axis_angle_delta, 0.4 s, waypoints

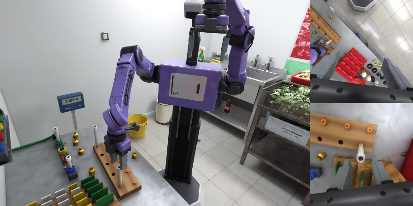R 615 -190 162, 0 0 -100, 34 94 0, 42. L 459 74 581, 0 0 -100, 0 100 0, 94. Base. Camera 1106 76 704, -87 -23 -44, -28 96 4

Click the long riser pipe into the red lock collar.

right position: 0.0 0.0 -3.0
left position: 0.0 -0.1 0.0
base: 0.0 0.0 0.0
